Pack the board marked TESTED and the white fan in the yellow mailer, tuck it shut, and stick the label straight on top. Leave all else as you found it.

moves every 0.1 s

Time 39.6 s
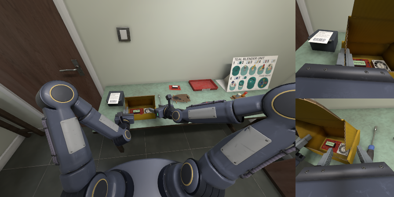C547 R511634354450558564584516552069e581542282 L463638355492522597600501508002e425560307

R499494498492487497500
R500490498493487496500
R501486498494487495500e510504494
R500479497495486494500e500497490
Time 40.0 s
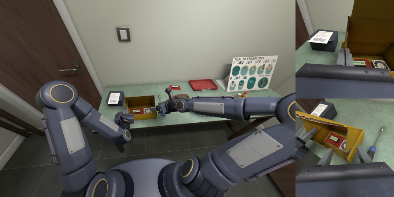C547 R511630353443568547574517565069e588545279 L462638355492522597600501508002e425560307

R499471496496484492500 L500500499500500500500
R502461495499484491500
R502453495502484490500
R499450498504484491500
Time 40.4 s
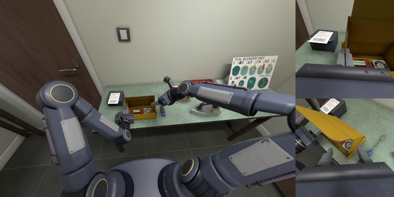C547 R512614352443576533559510580069e584541271 L463638355492522597600501508002e425560307

R494453503504483492500
R486462509503483494500
R479470516502482495500e510517545
R473482521501482497500
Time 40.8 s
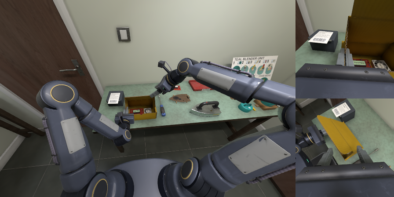C547 R507598355444580522537500593069e585543279 L463638355492522597600501508002e425560307

R469492523500483499500
R471508515500486499500
R479521505500489499500
R489527493
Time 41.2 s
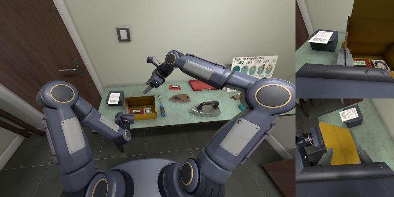C547 R495600362442581509516500599069e583552299 L463638355492522597600501508002e425560307

R498530485
R502532484e509503497
R502535490
R501536499
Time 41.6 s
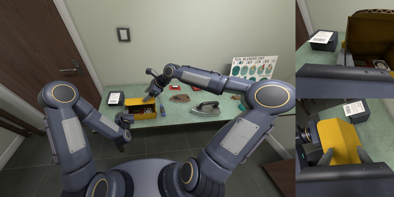C547 R495613357442581508515501599069e586554300 L463638355492522597600501508002e425560308

R500536506
R500533510
R500527510
R500516507
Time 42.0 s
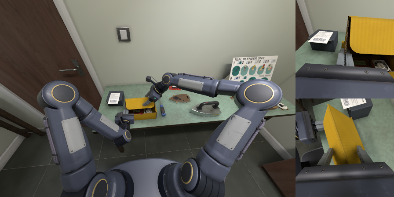C547 R494626361442581508515501599069e585558306 L463638355492522597600501508002e425560307

R500507502
R500503500500500500500
R500502499
hold
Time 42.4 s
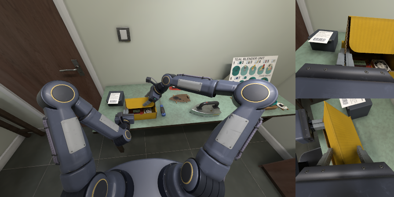C547 R494627362441581509515500599069e585559306 L463638355492522597600501508002e425560307

R500502498500500499490 L500499499500500500540
L500499499500500500540
L500499498500500499540
L500499498500500499540
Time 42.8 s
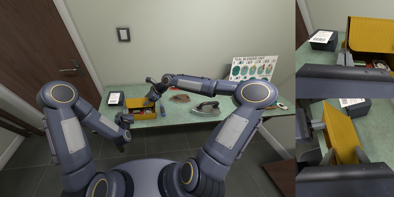C547 R495627362442581509515499599061e585558306 L463638355492523597600501508002e425560307

R500501497 L500499499500500500540
L500499499500500500540
L500499499500500500540
L500499499500500500540
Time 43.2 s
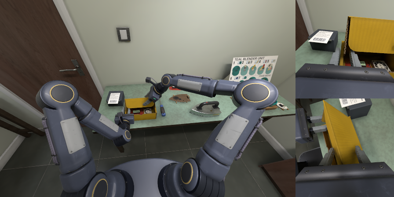C547 R495627362442581509515499599061e585558306 L463638355492523597600501508034e425560307

L500499497500499500540
L500497487498495500540
L499494475495490499540
L497492469494487499540
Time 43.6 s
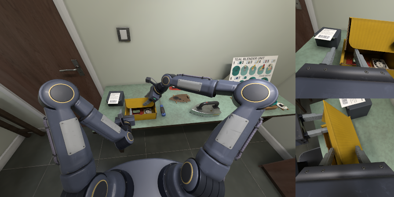C547 R494627362442581509515499599061e585558306 L462636348483527595598501518060e427558306

R500502497 L493493470493487499531
R501505494500500500500 L483494478491490502500
R501510490501500500500 L476495485490494505500
R501514488504500501500e506501496 L478495492489500508500
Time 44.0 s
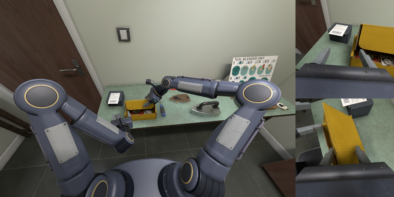C547 R495629360442580512514496599061e586558305 L455634340470538588595508529084e426551298

R501516489507500501500e506500495 L486496497488506510500
R501518491509501501500e503497493 L491496500488510511500
R501518492510501501500e500495494 L493496500489511512500
R501513495506501500500e499497497 L495496501489512512500
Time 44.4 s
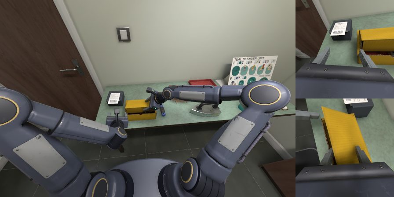C547 R495635357440576524514480597061e587556302 L451633340475548584595528512084e419544282

L495496501489512511500
R501503499498501500500 L495495502490512511500
L495495502491513511500
L495495503491513512500
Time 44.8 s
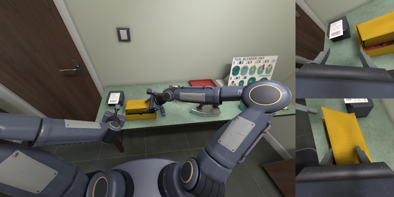C547 R495635357440576525514479597061e587556302 L449631341482556581589544490084e416540268

L494495504491513512500
L494495505492514512500
L493495505493514512500
L493494507493514512500
